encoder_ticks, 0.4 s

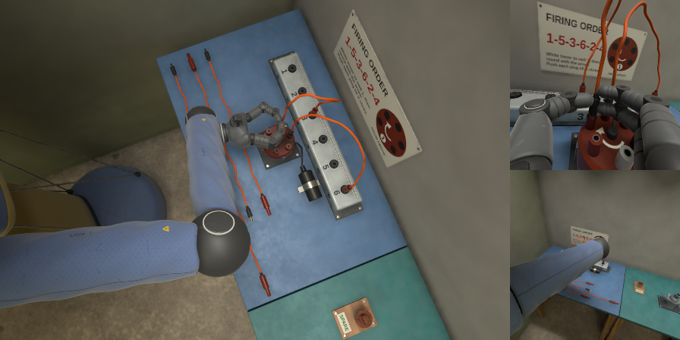R joints 79 26 -126 98 -60 -103 -87, 887 -223 134, 95 -31 -3, -31 -95 11, 5, tips 0 -14 158, 15 13 160, -15 14 160. Torso joints 901. Base. Camera 651 -466 1121, 9 15 -98, 88 -48 0
2949,2341,615,3158,1366,876,1054,5,0,-14,158,15,13,160,-15,14,160,901,0,0,2048

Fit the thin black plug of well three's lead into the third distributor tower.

2947,2338,611,3152,1367,877,1058,0,0,6,144,15,-5,149,-15,-5,149,900,0,0,2048
